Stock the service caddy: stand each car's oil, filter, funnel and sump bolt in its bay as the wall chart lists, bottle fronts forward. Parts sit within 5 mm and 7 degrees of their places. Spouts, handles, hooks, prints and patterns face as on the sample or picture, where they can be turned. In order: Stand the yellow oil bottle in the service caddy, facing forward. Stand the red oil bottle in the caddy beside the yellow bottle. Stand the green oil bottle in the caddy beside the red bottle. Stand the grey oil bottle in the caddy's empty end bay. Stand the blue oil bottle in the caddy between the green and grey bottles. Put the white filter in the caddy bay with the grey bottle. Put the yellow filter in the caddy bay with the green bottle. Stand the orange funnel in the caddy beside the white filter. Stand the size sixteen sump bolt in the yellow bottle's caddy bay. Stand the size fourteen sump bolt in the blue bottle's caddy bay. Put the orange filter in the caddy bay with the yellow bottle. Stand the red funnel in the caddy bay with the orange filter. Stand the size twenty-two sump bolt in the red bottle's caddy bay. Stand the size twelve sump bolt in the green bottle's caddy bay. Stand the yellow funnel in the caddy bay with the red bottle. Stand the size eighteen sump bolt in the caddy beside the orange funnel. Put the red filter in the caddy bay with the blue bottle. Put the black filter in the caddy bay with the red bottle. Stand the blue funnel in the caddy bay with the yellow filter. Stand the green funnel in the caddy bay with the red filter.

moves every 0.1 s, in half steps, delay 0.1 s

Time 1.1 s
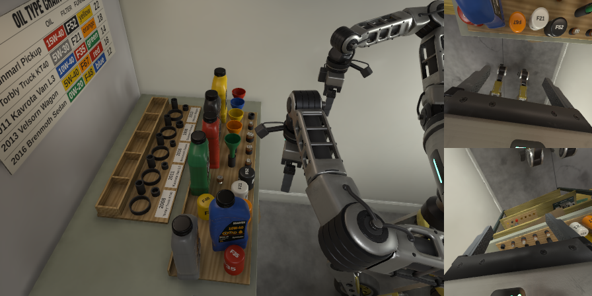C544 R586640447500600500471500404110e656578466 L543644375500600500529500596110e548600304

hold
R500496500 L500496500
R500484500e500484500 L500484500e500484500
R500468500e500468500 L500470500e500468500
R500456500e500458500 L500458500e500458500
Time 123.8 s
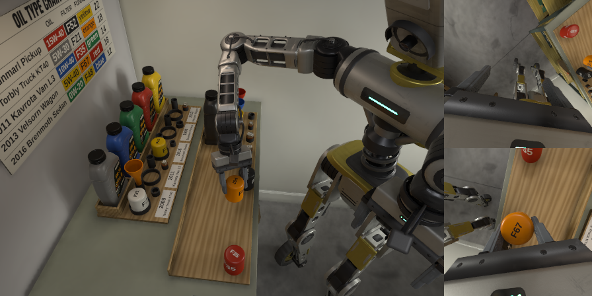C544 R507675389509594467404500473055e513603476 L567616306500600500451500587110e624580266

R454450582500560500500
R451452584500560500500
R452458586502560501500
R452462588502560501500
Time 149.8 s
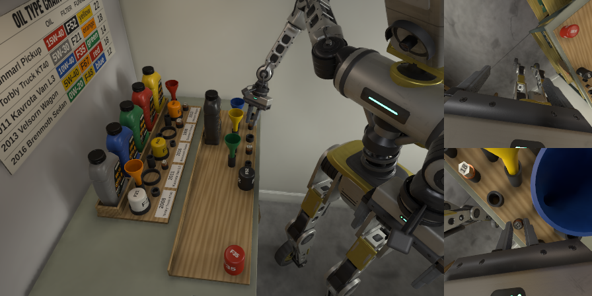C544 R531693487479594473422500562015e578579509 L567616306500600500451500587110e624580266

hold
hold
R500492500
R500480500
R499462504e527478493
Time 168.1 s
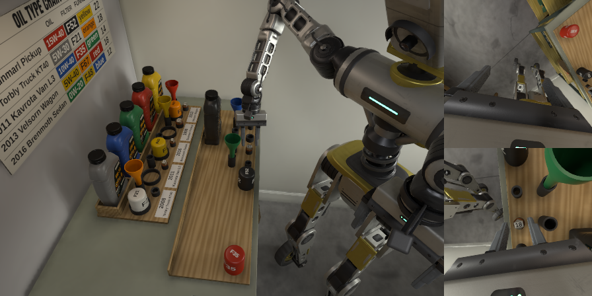C544 R526690450501594466400500499040e552581506 L567616306500600500451500587110e624580266

R500516500
hold
hold
hold
R500500500500500500460
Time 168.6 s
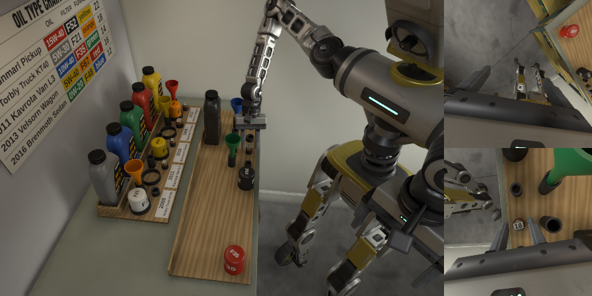C544 R526693450500594466400500499040e549583506 L567616306500600500451500587110e624580266

hold
hold
hold
R500496500
R500488500
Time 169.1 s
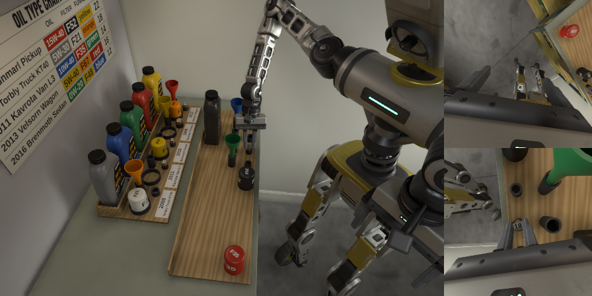C544 R526693450500594466400500499020e549583506 L567616306500600500451500587110e624580266

R500470500
R498446499
R488428497
R474418497
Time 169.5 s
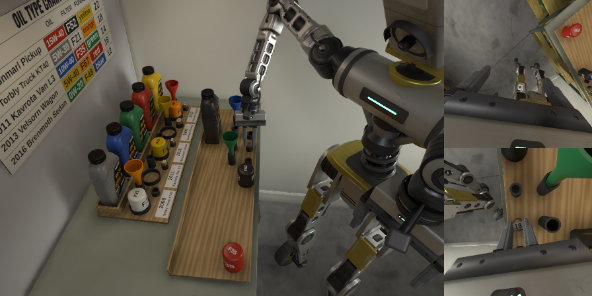C544 R525685450502594466400502499022e554579506 L567616306500600500451500587110e624580266

R456398494499502504500e554472507
R434416490
R445452488499504502500
R471480494
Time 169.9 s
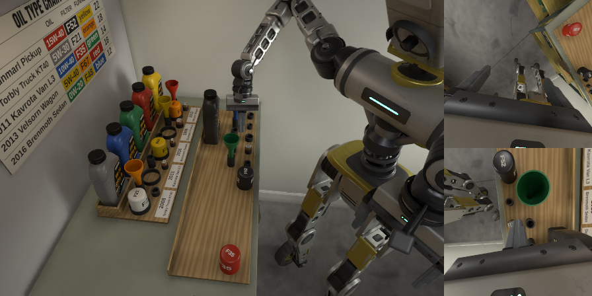C544 R516669449500594466400500501000e560576507 L567616306500600500451500587110e624580266

hold
hold
hold
hold
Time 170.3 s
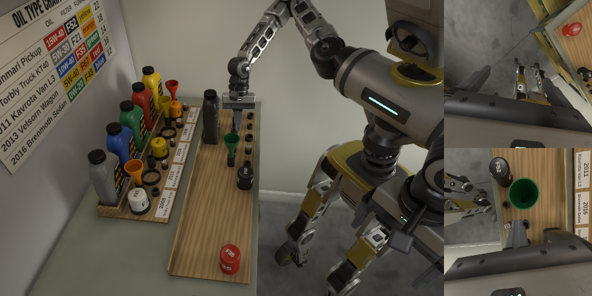C544 R514668448499594466400500502000e559577507 L567616306500600500451500587110e624580266

hold
hold
hold
hold
R510500503500500500540
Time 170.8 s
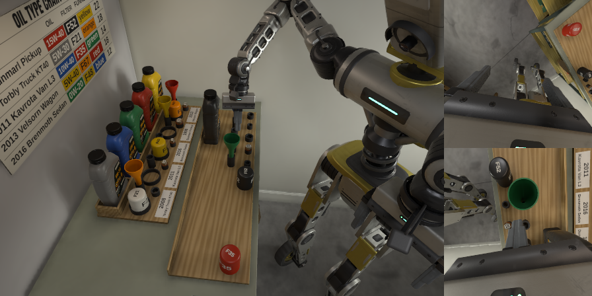C544 R514668448499594466400500502000e559577507 L567616306500600500451500587110e624580266

R522504504500498500500
R537520509
R545538511500496500500
R541554510
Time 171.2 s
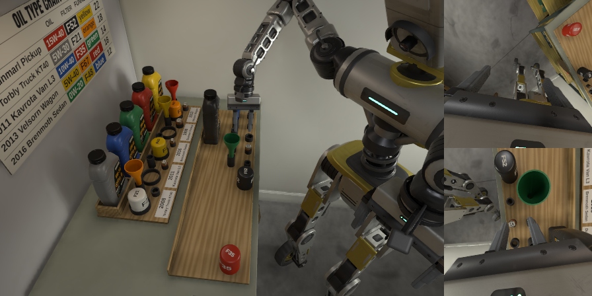C544 R520671450499594466400500501040e561575507 L567616306500600500451500587110e624580266

R531562507501496498500
R520550504501496498500
R510532501
R504516501
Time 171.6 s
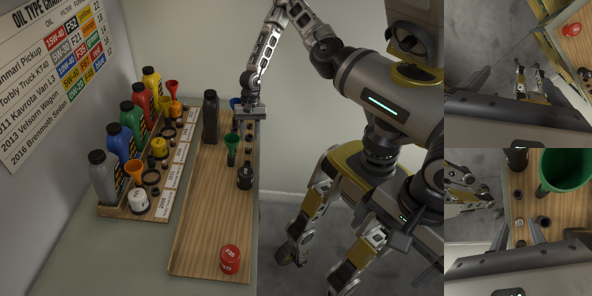C544 R526682451501594466400500497040e557577507 L567616306500600500451500587110e624580266

hold
hold
hold
R500510500
R498520499500498500500
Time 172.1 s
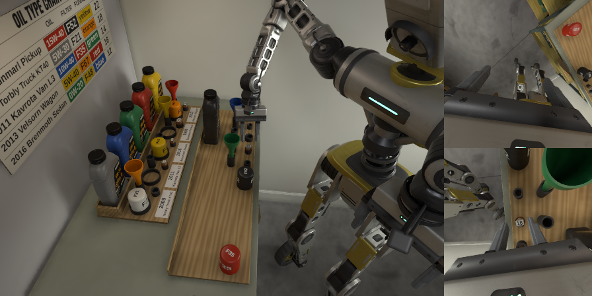C544 R526684451501594466400500498040e555578506 L567616306500600500451500587110e624580266

R498530499
R499536502
R499530502
R500520500
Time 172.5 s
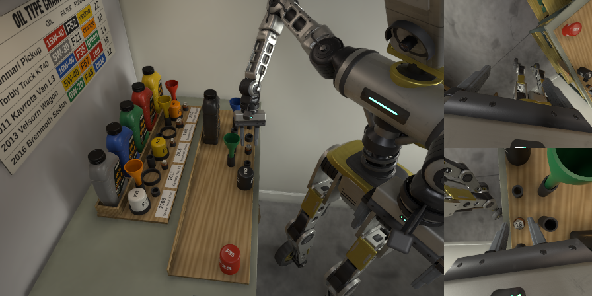C544 R526690451502594466400500497040e551581506 L567616306500600500451500587110e624580266

R500510500
hold
hold
R500498500500500500460
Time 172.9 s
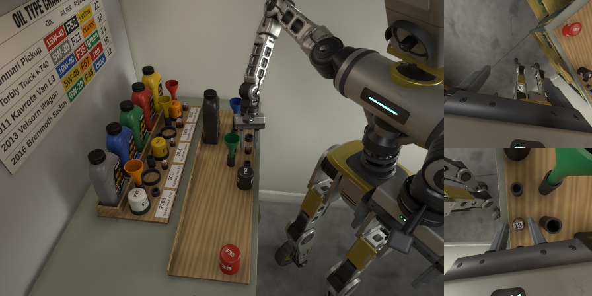C544 R526693451502594466400500497040e549583505 L567616306500600500451500587110e624580266

hold
R500500500
hold
R500500500500502500500
R500500500500512500500
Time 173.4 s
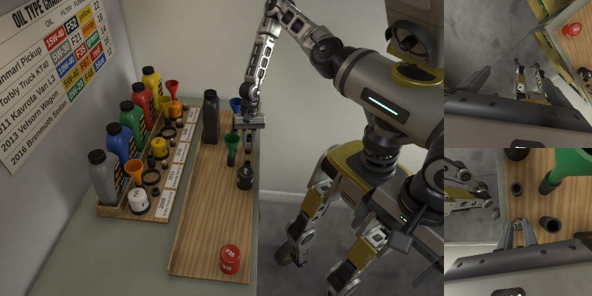C544 R526693451501594466400500497020e549583505 L567616306500600500451500587110e624580266

R500498500500524500500
R498494499500542500500e517498505
R498490499498556499500
R498490499498562499500
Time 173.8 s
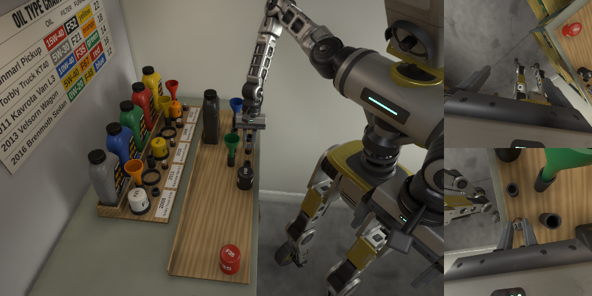C544 R525693451493594467402500518021e552583506 L567616306500600500451500587110e624580266

R498488499499566498500
R498488499499566498500
R498490499498566499500
R498490499498564499500e555538512
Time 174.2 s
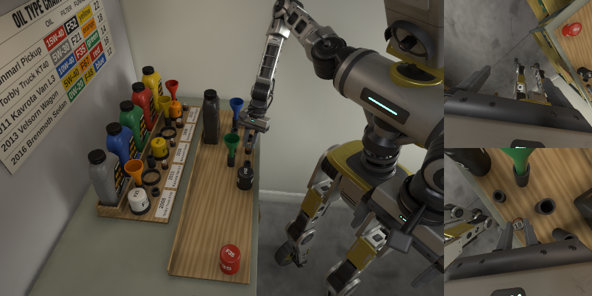C544 R525692451481594472417500556023e558586509 L567616306500600500451500587110e624580266

R498492499498560499500e549538510
R498492499498548499500
R500494500499534502500
R500494500499518502500
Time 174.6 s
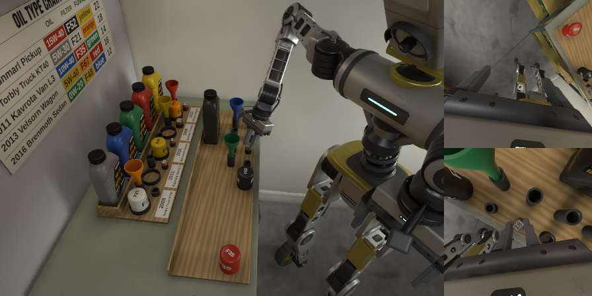C544 R525691451471594482448500585023e567594510 L567616306500600500451500587110e624580266

hold
hold
R500498500
R500500500
hold
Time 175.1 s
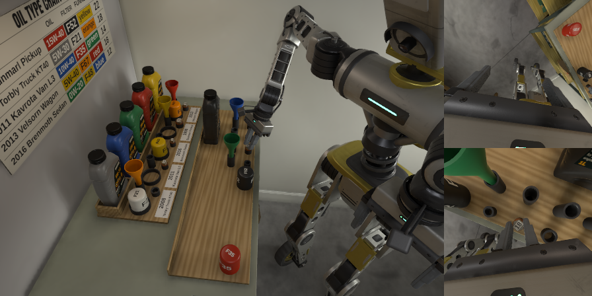C544 R525691451469594484455500589023e569596510 L567616306500600500451500587110e624580266

hold
R500500500500500500511
hold
hold
hold
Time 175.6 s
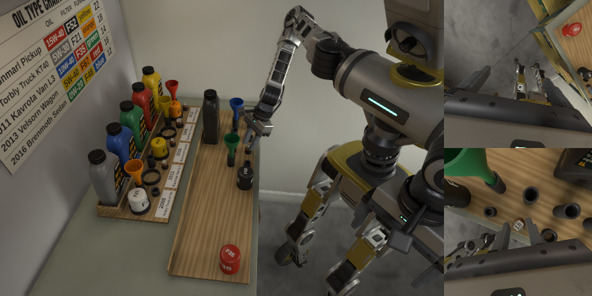C544 R525691451469594484455500589034e569596510 L567616306500600500451500587110e624580266

R502504501
R502508501
R500508500
hold
R500502500
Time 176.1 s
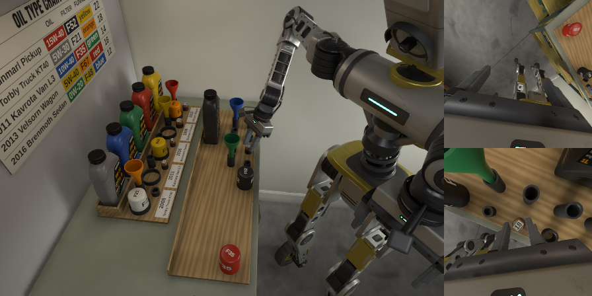C544 R525693451469594484455500589034e568596510 L567616306500600500451500587110e624580266

hold
hold
R500500500500500500466
hold
hold
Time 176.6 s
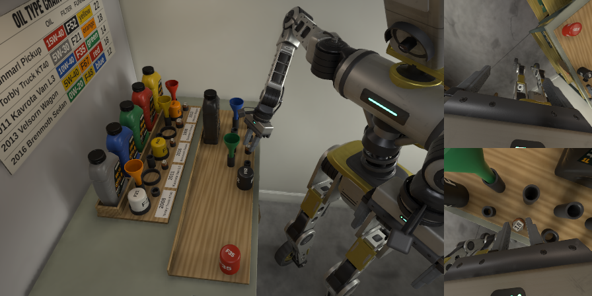C544 R525693451469594484455500589025e568597510 L567616306500600500451500587110e624580266

hold
R500500500500492500500
R501498498498480499500
R501496498498462499500
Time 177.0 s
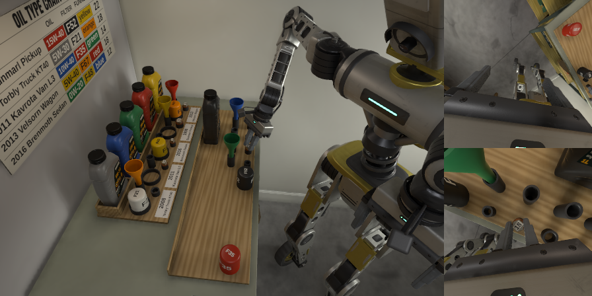C544 R525693451470594484453500588023e568596510 L567616306500600500451500587110e624580266

R501492498500444500500
R501490498501434502500
R501490498499432502500
R501490498499436502500
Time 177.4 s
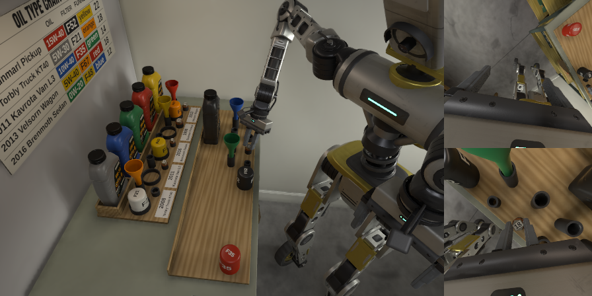C544 R525692451480594473420501560023e558585508 L567616306500600500451500587110e624580266

R501492498499438502500
R501494498499438502500
R500494500499436502500
R502494501499434504500
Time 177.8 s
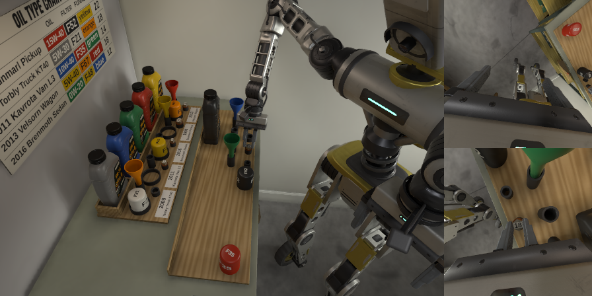C544 R525692451494594467403501523021e550581505 L567616306500600500451500587110e624580266

R502496501499432504500
R502496501501430502500
R502496501501430502500
R502496501499430502500
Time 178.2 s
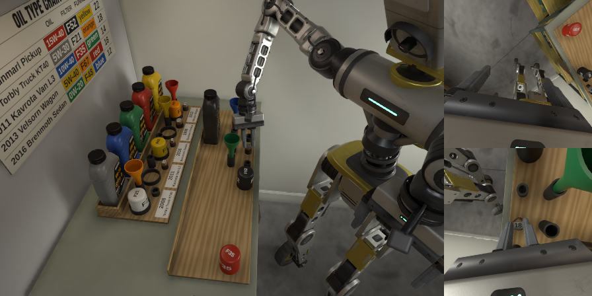C544 R526691451512594468405501468023e546583504 L567616306500600500451500587110e624580266

R502498501500430500500
R502498501500430500500
R503498503499432502500
R501498502499438502500
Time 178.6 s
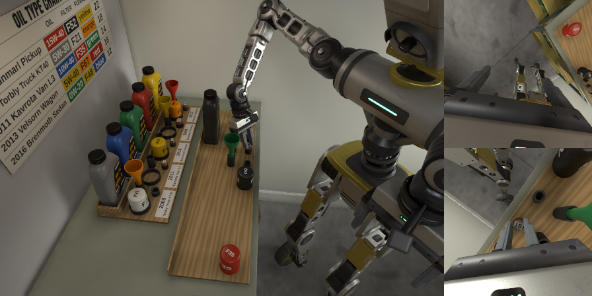C544 R526691451526594478434500425023e542588503 L567616306500600500451500587110e624580266

R504498499500454500500
R507506498498470499500
R500500500500500500500
hold
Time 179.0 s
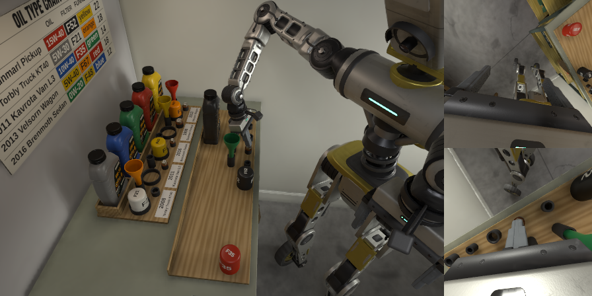C544 R526690452531594487460501408000e540590502 L567616306500600500451500587110e624580266

hold
hold
hold
R499500502500500500536
hold
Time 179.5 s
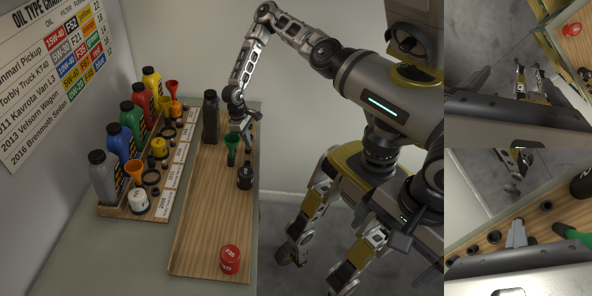C544 R526690451530594486456501410000e541589502 L567616306500600500451500587110e624580266

hold
hold
hold
R501500498500510500500
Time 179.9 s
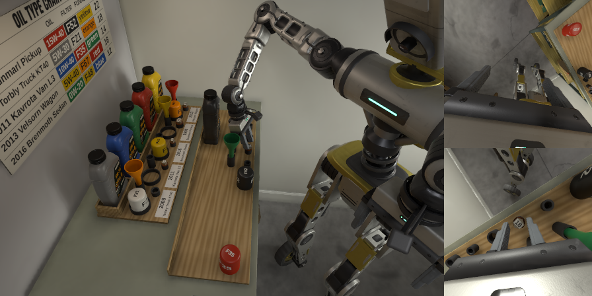C544 R526690452530594486456501410036e541589502 L567616306500600500451500587110e624580266

R501500498499524502500
R502502499501540504500
R501502498503554505500
R498500499505564505500
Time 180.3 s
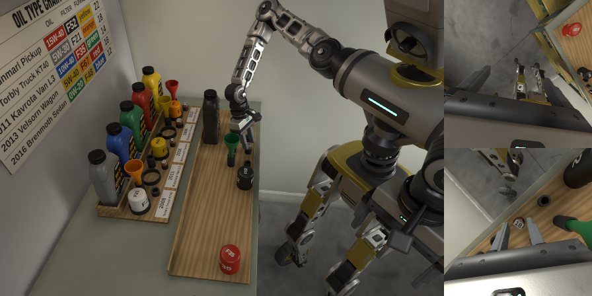C544 R526690451524595480436500423036e542587503 L567616306500600500451500587110e624580266

R498500499507566506500
R500500500505566504500
R498502499506566502500
R498506499508566500500
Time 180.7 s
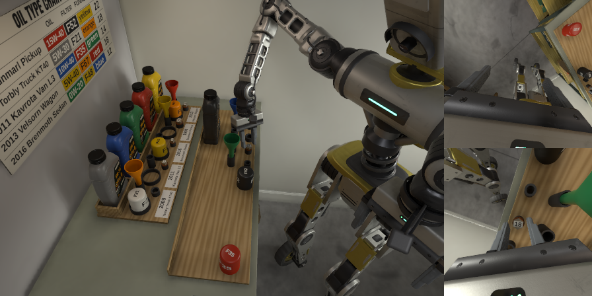C544 R525690451509597476407500463036e545582504 L567616306500600500451500587110e624580266

R500508500508568500500
R500510500506568500500
R498512501506568500500
R498512499507558498500
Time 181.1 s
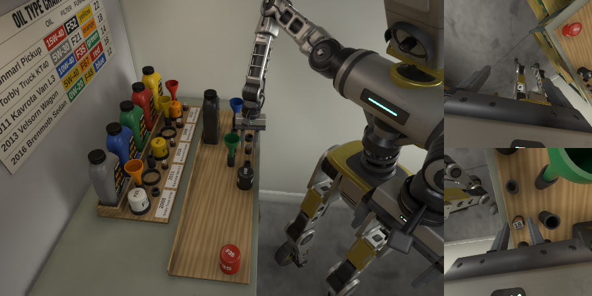C544 R525692451496598481402500520036e546583504 L567616306500600500451500587110e624580266

R500508500505544497500
R499504502502528499500
hold
hold
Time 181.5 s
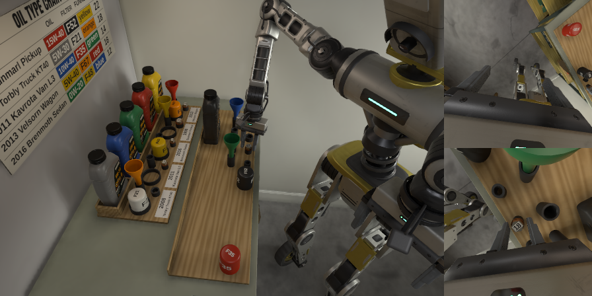C544 R525694452493598484409500541036e546585504 L567616306500600500451500587110e624580266

R500500500500498500495
R502500499500486500500
R502500499500470500500e500502500
R500500500500452500500
